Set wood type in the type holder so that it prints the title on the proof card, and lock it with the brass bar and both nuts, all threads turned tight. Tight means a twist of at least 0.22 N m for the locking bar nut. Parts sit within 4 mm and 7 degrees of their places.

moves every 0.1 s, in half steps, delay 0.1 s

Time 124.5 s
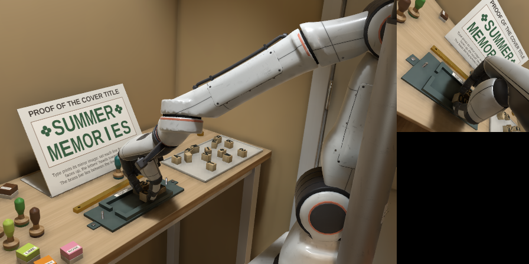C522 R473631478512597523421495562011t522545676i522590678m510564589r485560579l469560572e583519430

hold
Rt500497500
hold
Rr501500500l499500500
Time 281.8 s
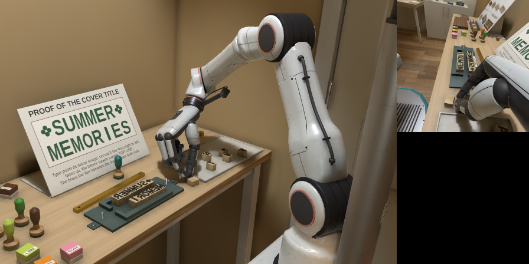C522 R497634511524590463418498442000t521554674i524575677m509562596r486558585l470557577e547532476

Rt500486502m500498506
Rt500493501m500499505r500500503
Rr500500503
R503496499498500499500m500501502r500500503
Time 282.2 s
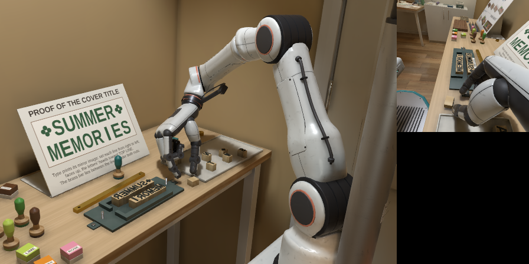C522 R496633511525589461418498443016t521540676i522593678m509560603r486557591l469555584e547533477

R503492499495498497500m500502502
R501488498491498495500
R504492493489496491500
R509498489487494490500
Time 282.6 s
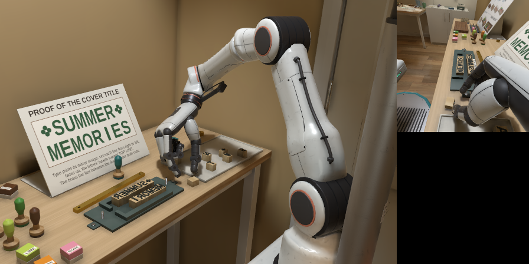C522 R497631511528586457419497442018t521539676i522594678m509562605r486557593l470555584e545535479

R511502488484492488500
R510502487484492488500
R509502489489494491500
R506500494493496496500
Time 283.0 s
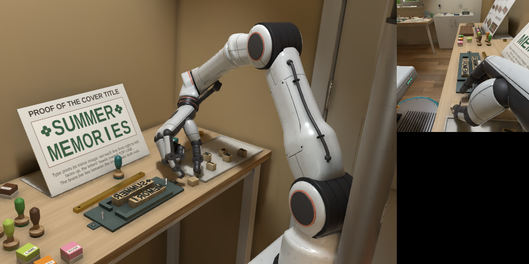C522 R499631508536579451422497438018t521539676i521594678m509562605r486557593l470555584e543538482

hold
R501500498
hold
R501498498
R501498498500498500500t500502500i500497500
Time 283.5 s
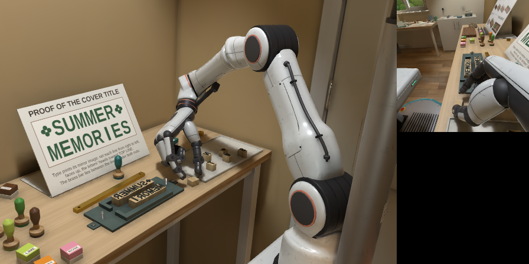C522 R500631507538577449423496437018t521539676i521594678m509562605r486557593l470555584e542539483

R505498499501492498500t500503499m500500499
R507500499501488498500t501507499i501494499m500500496r500501496l501501497
R507500499501486498500t500501500i500499500m499500500r500500501l501500500
R507504499499486497500t500503500i500497499m499500500r500500499l500500499
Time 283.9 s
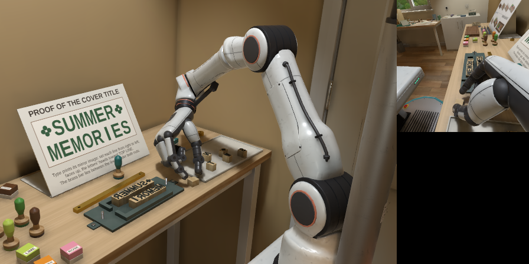C522 R501631508542577452427497432011t522544676i522590678m509562603r486558592l470556583e540540484

R503508499t499496501i499502501m500500503r500500502l500500502
R501512498500498500500t499498501r500500501
R503512499
R503512499t500499500
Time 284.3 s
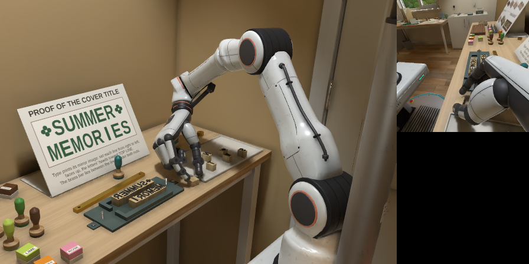C522 R501633508545576454430497428014t521542677i522592678m509562605r486557593l469556584e539541485

R501508498
R499504497
R495500493
R493500492
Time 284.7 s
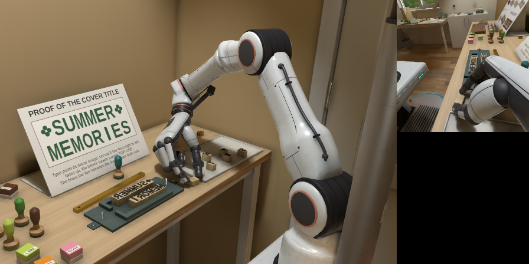C522 R501635508545576454430498428013t522543676i522592679m509562606r486557594l470556585e538542485

R495500493
R498500496500498500500
R498498499500496500500
R499500502500494500500
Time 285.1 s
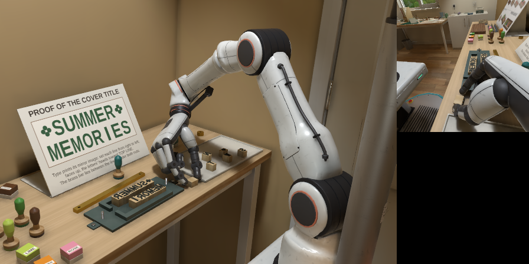C522 R500635507546576454431498428015t522541676i522592679m509562606r486557594l470556585e538542485

R499500502
hold
hold
hold
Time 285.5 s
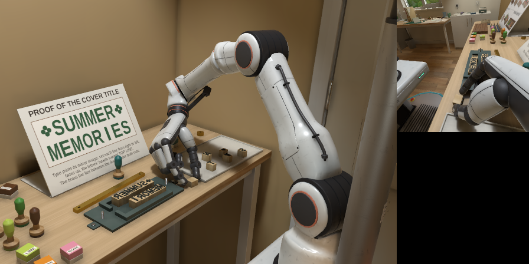C522 R500635507547576455433498426015t522541676i522592679m509562606r486557594l470556585e537543485

R503500499
R503502499
R501504498
R501506498
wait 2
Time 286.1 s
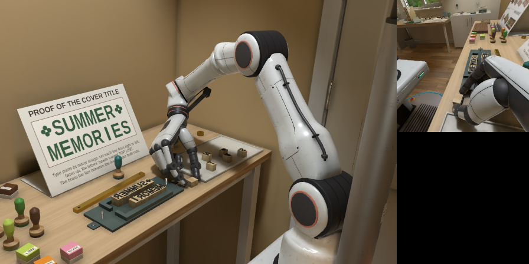C522 R500636507547576455433498426014t522542676i522592679m509562606r486557594l470556585e537543485

Rt499501500i500495499
Rt499504500i501493499
Ri501494500
Rt499499500i500501500
Rt499503499i500497499m500500499r500500499l501500499
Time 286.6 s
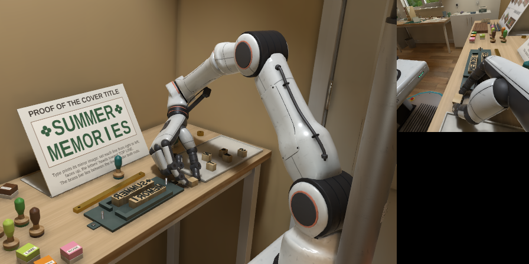C522 R500636507547576455433498426011t522543677i522588679m509562606r486557594l470556585e537543485

Rt500507498i501493498m500499495r500500496l501500496
Rt500508498i501492498
Rt500509498m500500495r500500496l501501496
Ri501493498m500500495r500500496l501501496
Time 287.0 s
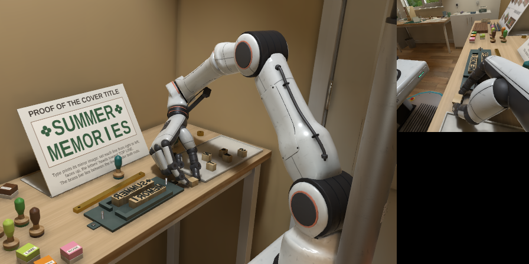C522 R500636507547576455433498426009t523543676i522586678m509561601r486557590l470556581e537543485

Rr500500496
Rm500500496r500501496l500501497
Rm500500496r500501496l500501497
R501496498
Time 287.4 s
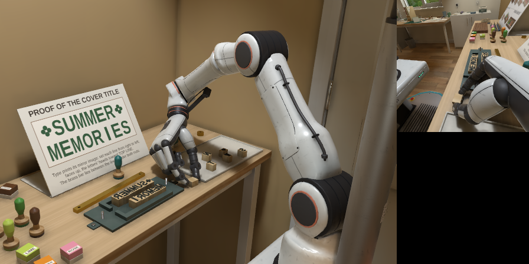C522 R500636507547576455433498426009t523544676i522586678m509562597r486557586l470557577e537543485

R501488498m500500496r500501496l500501497
R501478498t500507498i500494498m500500496l500501497
R503470499t500504499i500497499m500501497r499502498l500501498
R503464499t500503499i500498499m500501501r499502501l501500501
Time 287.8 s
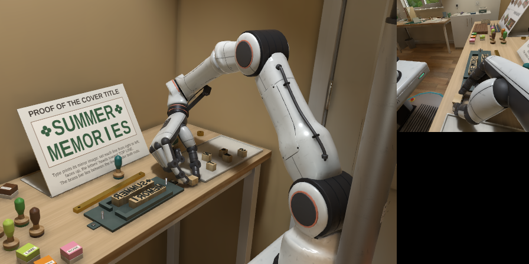C522 R500633507546576455433498426009t522544676i522587678m510562591r486558581l469559573e538541484

R501462498m499501503r499501503l501499503
R497466494502504504500m499500504r500500503l501499503
R492474486507510508500i500496499r500499502l500499502
R486480476515522513500t500503500m500500502r500499501l500499502
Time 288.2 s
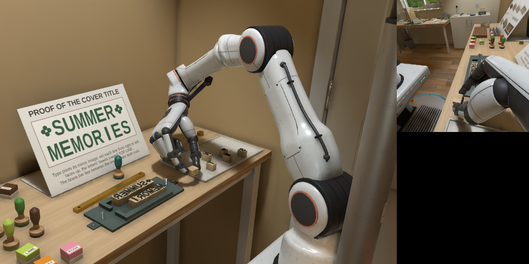C522 R499626506544578456431498428010t522544676i522588678m509563594r486559584l470558576e540537480

R479486465524534518500t500504500i500495499
R474488457529540521500i501494499r500501500l501500500
R471492454533542523500t501506499i501493499m500500498r500501498l501501498
R470494451536542521500t501507498i501493498m500501497r500501497l501501497
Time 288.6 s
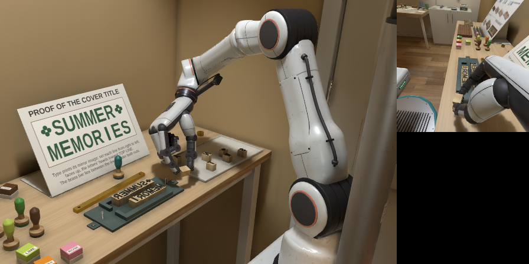C522 R492624499523590463415500447010t522544677i522587678m509562595r486559585l469557577e552524461

R472494452536540518500t501508498i501492498m500501496r500501496
R470492451537540516500m500501497l500501498
R470494451539540513500r499502498l500501498
R469496450539538508500m500500498r499501498
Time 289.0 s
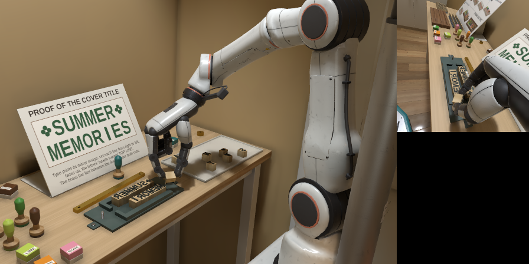C522 R485624491507598481404501471010t522544677i522587678m509564591r486560581l469558574e564518440

R471498454535536506500
R476498461531530506500
R479498468528526504500
R481498473521520503500
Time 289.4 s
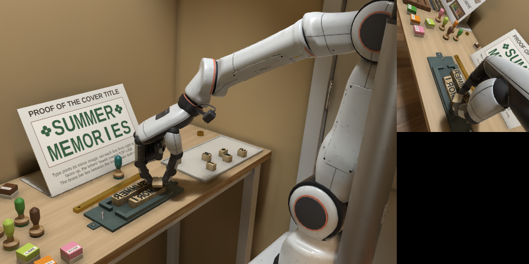C522 R478625482502600508400502499010t522544677i522587678m509564589r485561580l469559572e584520421

R482498476517516503500
R484498479515514502500
R486498480514512499500
R488500481513512498500
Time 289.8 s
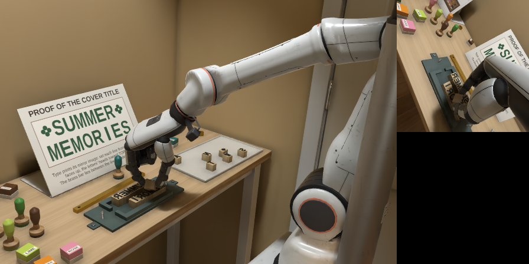C522 R474624478504598521401501513010t522544677i522587678m509564589r485561580l469559572e591521422

R487500483513512498500
R487500483513512498500
R485500482513514498500
R484502479516518496500
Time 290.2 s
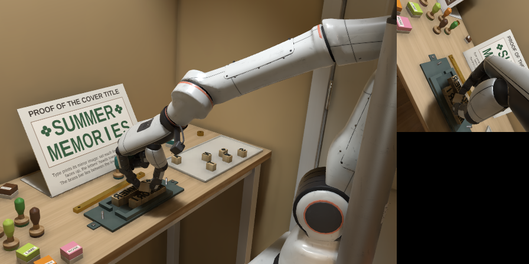C522 R472624475508595530403502522010t522544677i522587678m509564589r485561580l469559572e590520427

R482502478517518494500
R474502473521522491500
R466504467526528487500
R462506462530532485500
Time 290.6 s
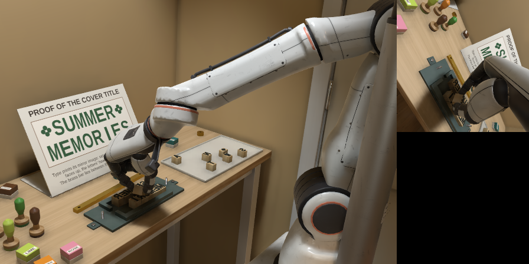C522 R467624470519589541408502538010t522544677i522587678m509564589r485561580l469559572e576518433

R465508464527530485500
R473512471521524487500
R485512482513516489500
R497510494506508494500
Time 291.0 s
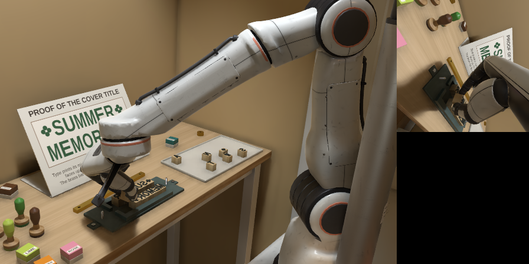C522 R460625463536578551417501556010t522544677i522587678m509564589r485561580l469559572e554519430

hold
R502502501t501507498i500494498
Rt501504499i500496499m500500501r500500501l501500501
Rt501503499i500497499m500499504r500499503l501499503
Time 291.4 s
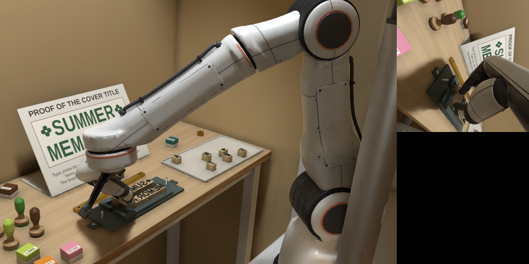C522 R460626463538577551419502558010t522544677i522587678m509564589r485561580l469559572e552519429

Rm500499505r500499504
Rm500499505l501499503
R502498504r500499502l501499502
hold
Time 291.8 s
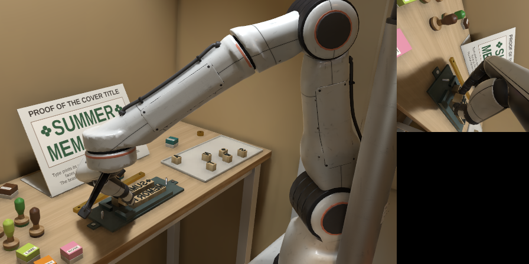C522 R460626463538577551419502558010t523544676i522588678m509562594r486560584l469558576e552519430

hold
hold
R502502501503500499500
R502506501504500498500
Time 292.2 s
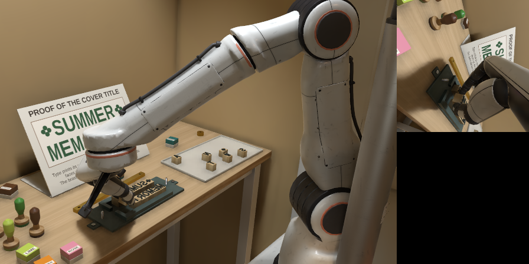C522 R460626463538577551419502558010t523544676i522588678m509562595r486559585l469557577e552519429

R501514498506500497500
R501518498511498497500
R501520498511498497500
R501518498509500496500m500500501r500500501l501500501
